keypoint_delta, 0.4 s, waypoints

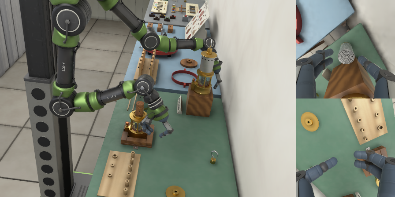R 99 880 1093, 0 100 0, -89 0 45, 34, tips 0 -26 130, 12 25 130, -12 25 131. L 434 940 1672, 0 100 0, 69 0 -73, 58, tips 0 38 145, 12 -36 147, -12 -37 146. Base. Camera 1901, 4 54 84, 100 -8 0

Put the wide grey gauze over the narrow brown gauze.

R500500500496500502504500498t500500500i500499499m500500500 L494510492507500497500501502t500500500i500500500m500500500 B500500500
